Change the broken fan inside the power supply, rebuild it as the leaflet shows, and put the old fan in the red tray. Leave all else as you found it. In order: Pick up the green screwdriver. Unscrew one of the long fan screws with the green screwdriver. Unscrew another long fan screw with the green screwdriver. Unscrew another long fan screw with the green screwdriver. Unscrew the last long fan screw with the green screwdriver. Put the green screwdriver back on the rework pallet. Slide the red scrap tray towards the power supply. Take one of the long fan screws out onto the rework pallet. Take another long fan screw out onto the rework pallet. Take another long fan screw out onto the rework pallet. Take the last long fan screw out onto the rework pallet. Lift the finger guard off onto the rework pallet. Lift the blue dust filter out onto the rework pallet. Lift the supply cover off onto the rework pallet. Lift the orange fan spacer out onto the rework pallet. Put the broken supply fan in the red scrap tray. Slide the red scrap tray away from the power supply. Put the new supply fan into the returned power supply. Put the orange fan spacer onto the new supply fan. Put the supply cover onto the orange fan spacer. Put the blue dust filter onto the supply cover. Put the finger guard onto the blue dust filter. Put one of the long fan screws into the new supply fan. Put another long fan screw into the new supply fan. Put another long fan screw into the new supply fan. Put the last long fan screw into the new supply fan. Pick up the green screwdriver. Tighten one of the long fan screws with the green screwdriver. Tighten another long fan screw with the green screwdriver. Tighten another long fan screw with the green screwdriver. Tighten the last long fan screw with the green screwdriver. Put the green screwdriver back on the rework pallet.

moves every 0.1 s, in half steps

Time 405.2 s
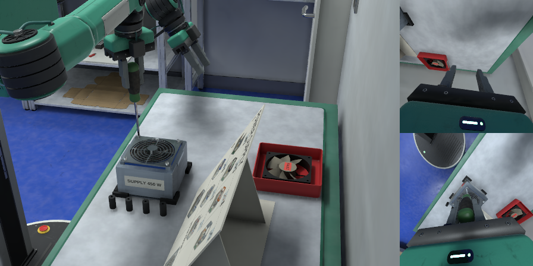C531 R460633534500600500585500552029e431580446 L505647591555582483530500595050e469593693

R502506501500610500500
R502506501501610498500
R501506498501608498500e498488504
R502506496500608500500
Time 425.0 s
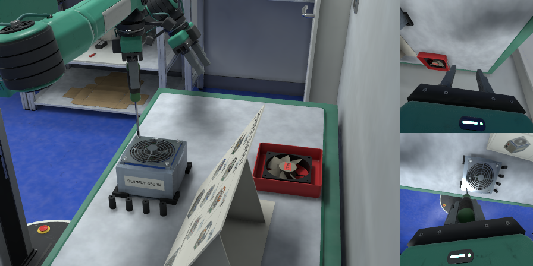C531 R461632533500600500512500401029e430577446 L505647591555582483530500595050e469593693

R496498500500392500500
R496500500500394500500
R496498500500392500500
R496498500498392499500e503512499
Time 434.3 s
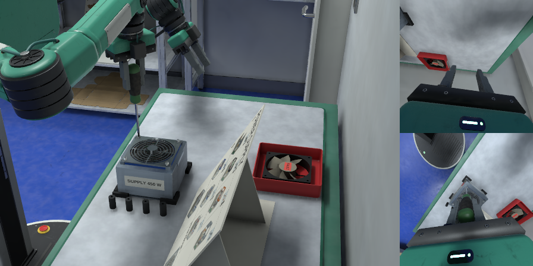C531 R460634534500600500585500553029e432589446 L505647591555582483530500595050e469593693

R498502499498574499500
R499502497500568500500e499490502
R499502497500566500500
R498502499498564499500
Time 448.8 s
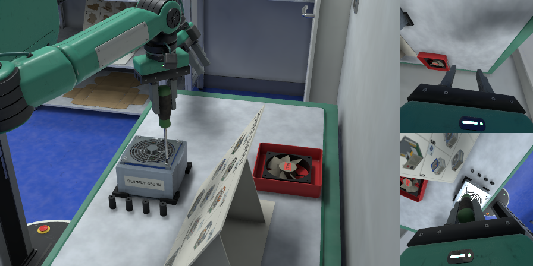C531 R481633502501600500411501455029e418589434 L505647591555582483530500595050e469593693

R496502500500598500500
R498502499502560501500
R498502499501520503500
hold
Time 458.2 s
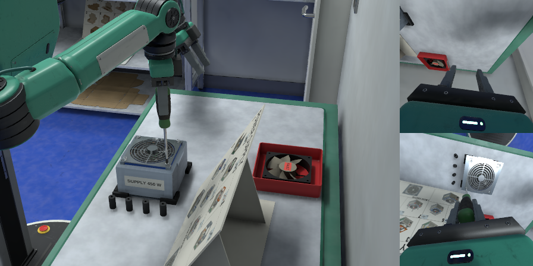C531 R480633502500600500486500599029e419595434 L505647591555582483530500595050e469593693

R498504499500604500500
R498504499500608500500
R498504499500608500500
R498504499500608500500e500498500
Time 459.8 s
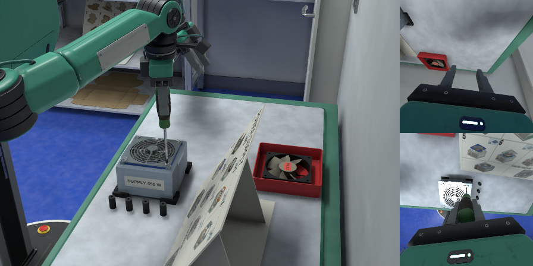C531 R481633502501600500504500400029e419592434 L505647591555582483530500595050e469593693

R496504498502608501500
R496504498501608503500
R498504499501610503500e505492504
R497504501499608502500
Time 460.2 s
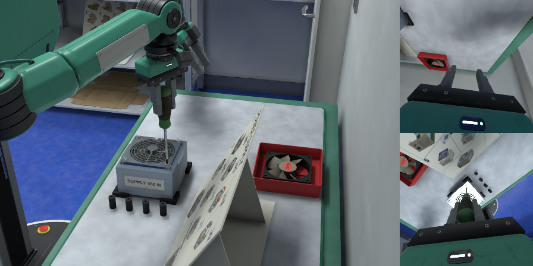C531 R481633502501600500429501429029e419591434 L505647591555582483530500595050e469593693

R496504500500608500500
R496504498502602501500
R498504499502562501500
R497504501500524500500
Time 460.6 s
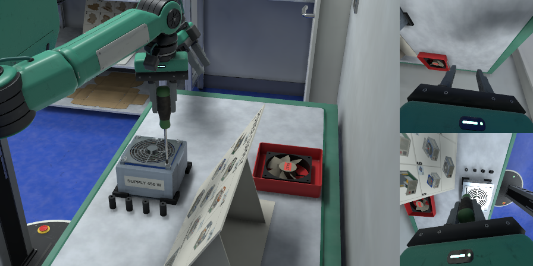C531 R481633502500600500400500498029e419591434 L505647591555582483530500595050e469593693

hold
hold
R498496499
R498490499500492500500
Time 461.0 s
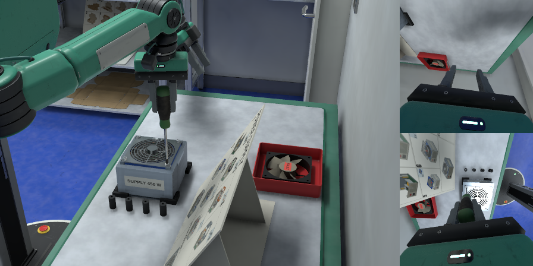C531 R481633502500600500400500500029e419591434 L505647591555582483530500595050e469593693

R497490501500454500500
R497494503500414500500
R497496501500396500500
R498496499498394499500e502502501
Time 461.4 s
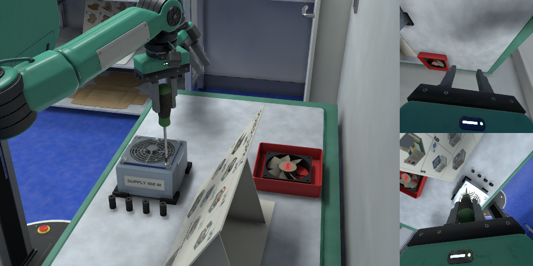C531 R481632502500600500414500448029e419592434 L505647591555582483530500595050e469593693

R497498501498394499500
R497498501500392500500
R497498501500394500500
R497498501498394499500
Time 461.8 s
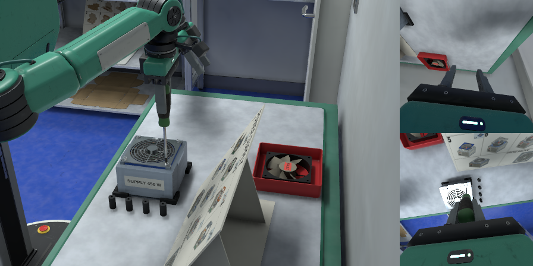C531 R481632502500600500489500401029e419592434 L505647591555582483530500595050e469593693

R497498501498392499500e505498504
R497498501500392500500
R497498501500394500500
R496498500500394500500
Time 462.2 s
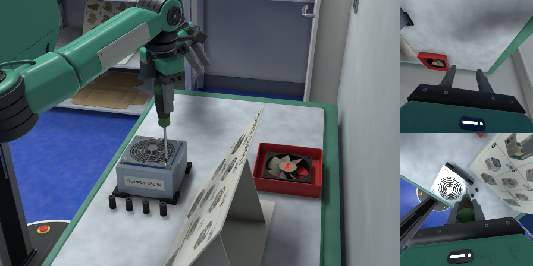C531 R481632502500600500565500424029e419593434 L505647591555582483530500595050e469593693

R496498500500392500500
R496498500498394499500
R497498501498392499500
R497498501500392500500e505500504
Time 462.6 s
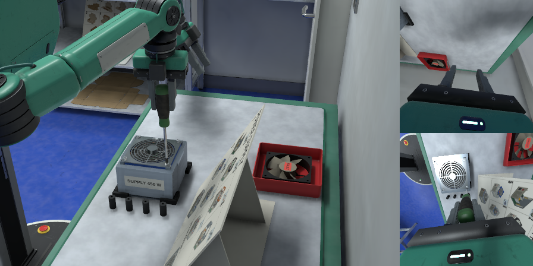C531 R480632502500600500599500486029e419594434 L505647591555582483530500595050e469593693

R496498500500394500500
R496498498498394499500
R496498498498394499500
R497498501499392502500
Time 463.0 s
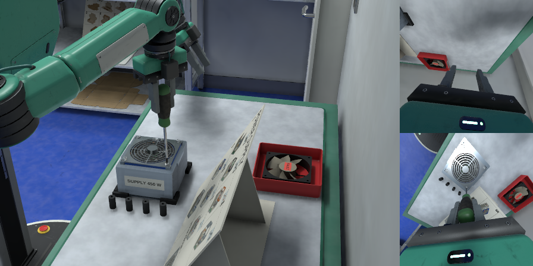C531 R480632502500600500578500563029e419595434 L505647591555582483530500595050e469593693

R498498499497392501500
R498498499498394499500e500500500
R498498499500394500500
R498496499500402500500
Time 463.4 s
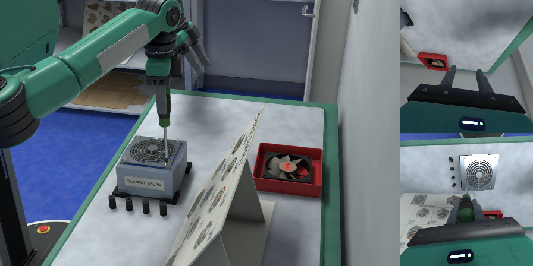C531 R480632502500600500498500600029e419595434 L505647591555582483530500595050e469593693

R497498501500440500500
R497498501498478499500
hold
hold
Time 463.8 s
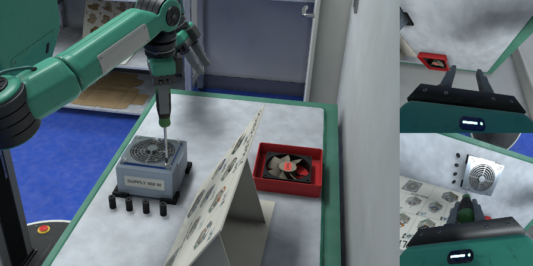C531 R480632502500600499480501598029e419596434 L505647591555582483530500595050e469593693

R497504501
R498508499500508500500
R498506499502546501500
R498504499500586500500
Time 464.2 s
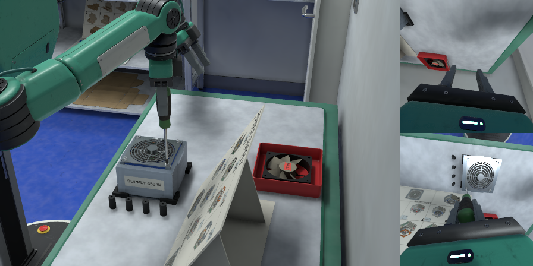C531 R480633502500600500504500600029e419596434 L505647591555582483530500595050e469593693

R497504501500604500500e503498499
R497502501500606500500
R498502499500606500500
R498502499500608500500
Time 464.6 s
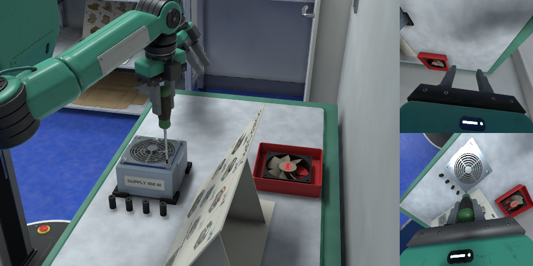C531 R480633502500600500567500574029e419596434 L505647591555582483530500595050e469593693

R498502499500610500500
R498502499500608500500e498496499
R498502499500608500500
R498502499498608499500
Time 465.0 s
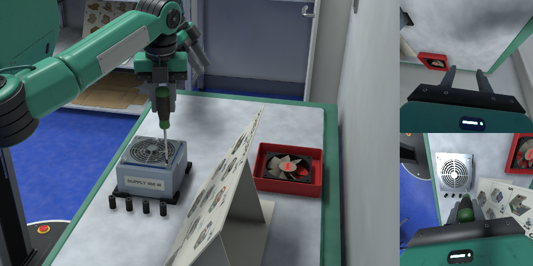C531 R480633502500600501599500490029e419595434 L505647591555582483530500595050e469593693

R498502499498606499500
R498502499500608500500
R499502497500610500500e500492500
R497502497499608502500
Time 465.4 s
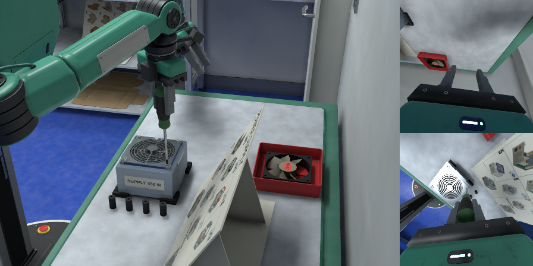C531 R481633502500600501569500427029e419594434 L505647591555582483530500595050e469593693

R496504498499608502500
R496504498499608502500
R496502498499606502500
R498502499499608502500
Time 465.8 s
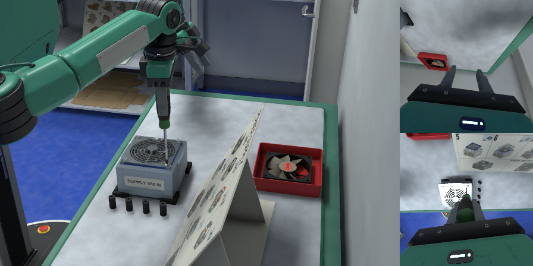C531 R481633502501600501483501401029e419594434 L505647591555582483530500595050e469593693

R498502499499608502500e502494501
R496502498499606502500
R496504500500608500500
R496504500500608500500
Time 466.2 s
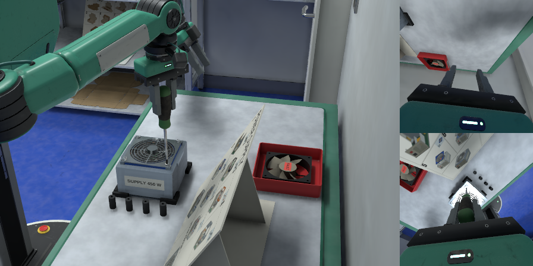C531 R481634502501600500422501437029e419593434 L505647591555582483530500595050e469593693

R498504499502606501500
R498502499502598501500e500496500
R497502501500562500500
R497502501500522500500
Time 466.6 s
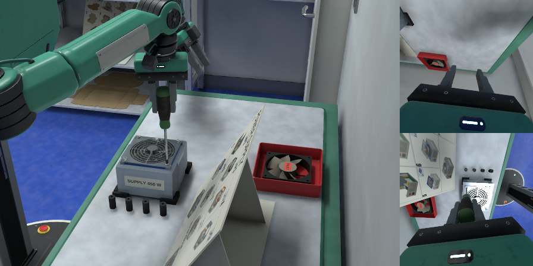C531 R481634502500600500400500500029e419592434 L505647591555582483530500595050e469593693

hold
hold
R497496501
R497490501500490500500
R497488501500454500500
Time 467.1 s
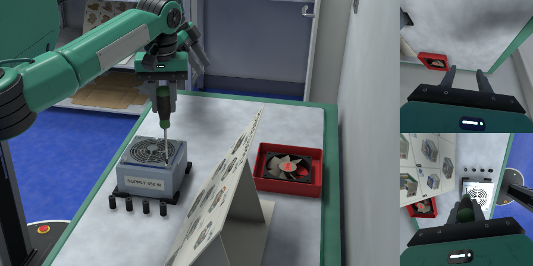C531 R481633502500600500400500498029e419592434 L505647591555582483530500595050e469593693

R497494501500414500500
R497498501498396499500
R497498501498394499500
R497498501500394500500
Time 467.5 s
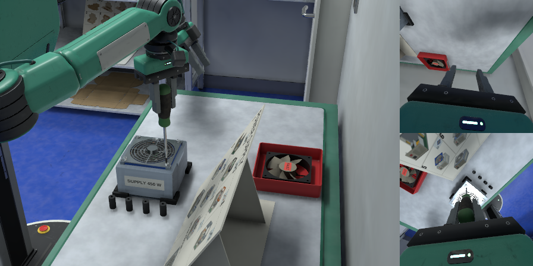C531 R481632502500600500426500433029e419593434 L505647591555582483530500595050e469593693

R497498501500392500500e505500504
R497498501498392499500
R497498501498392499500
R497498501500394500500
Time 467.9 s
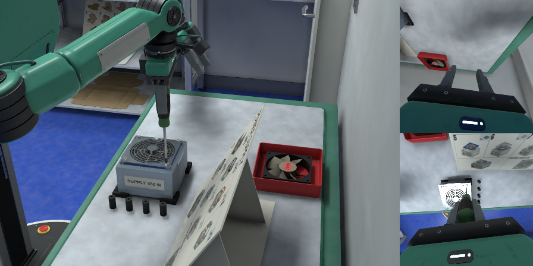C531 R481632502500600499489500401029e419593434 L505647591555582483530500595050e469593693

R497498501500394500500
R496498500500394500500
R496498500500392500500
R496498500498392499500e500498500
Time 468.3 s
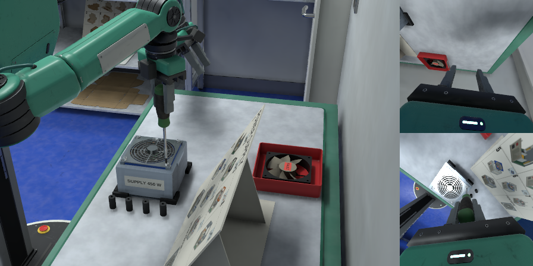C531 R480632502500600500565500424029e419595434 L505647591555582483530500595050e469593693

R497498501498394499500
R497496501500394500500
R498498499500394500500
R496498498498392499500
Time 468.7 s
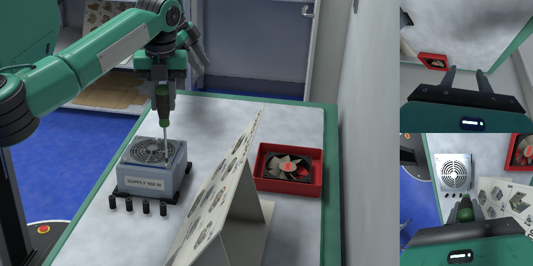C531 R480632502500600500600500506029e419595434 L505647591555582483530500595050e469593693

R496498500497392501500
R497498501499392502500
R498498499500394500500e500502500
R498498499498394499500
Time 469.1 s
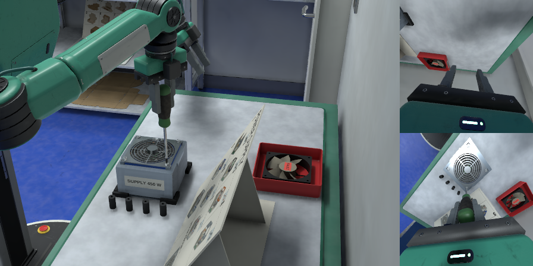C531 R480632502500600500564500577029e419596434 L505647591555582483530500595050e469593693

R496496498498392499500
R497498501500392500500
R498498499500402500500
R498498499498440499500
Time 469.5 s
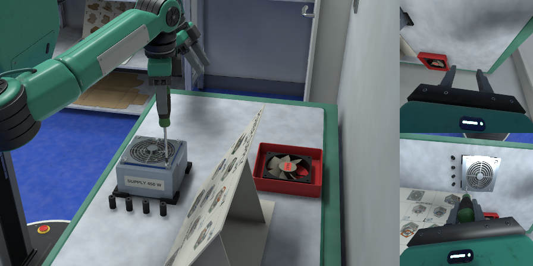C531 R480632502500600500489500599029e419597434 L505647591555582483530500595050e469593693

R498498499498478499500
R497498501500496500500
hold
R497500501
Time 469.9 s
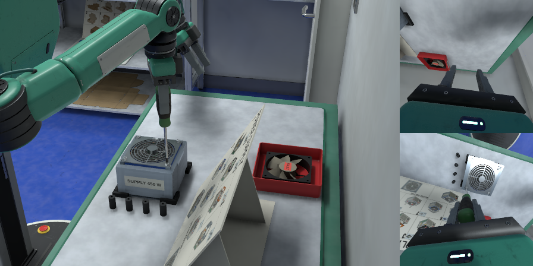C531 R480632502500600500480500598029e419597434 L505647591555582483530500595050e469593693

R497504501
R497508501500508500500
R497508501500544500500e502496501
R498504499500586500500
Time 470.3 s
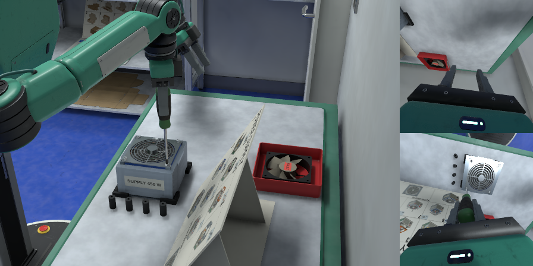C531 R480634502500600500494500600029e419597434 L505647591555582483530500595050e469593693

R498504499500604500500
R498504499500608500500
R498504499500608500500
R498504499500608500500
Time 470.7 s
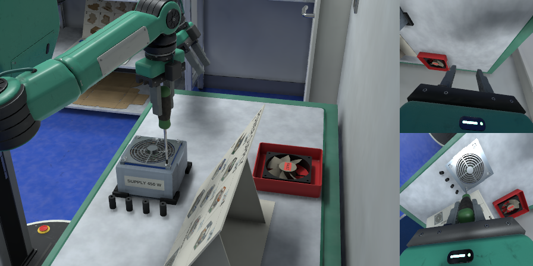C531 R480634502500600500560500580029e419597434 L505647591555582483530500595050e469593693

R498504499500608500500
R498504499500606500500e502496501
R498504499500592500500
R498504499500576500500
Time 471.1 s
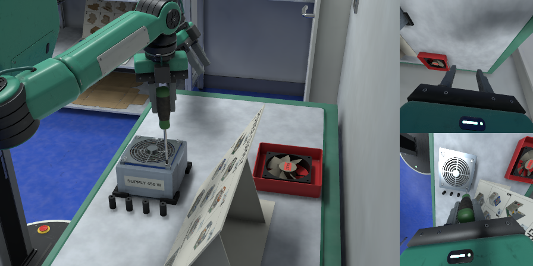C531 R480634502500600501600500506029e419596434 L505647591555582483530500595050e469593693

R498504499499568502500
R499504497499566502500
R496504498500566500500
R496504498500568500500
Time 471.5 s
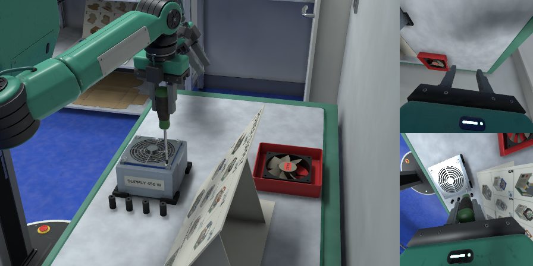C531 R480634502500600501590500457029e419596434 L505647591555582483530500595050e469593693

R498504499499568502500
R498504499499566502500e504496502
R496504498499566502500
R496504498499566502500
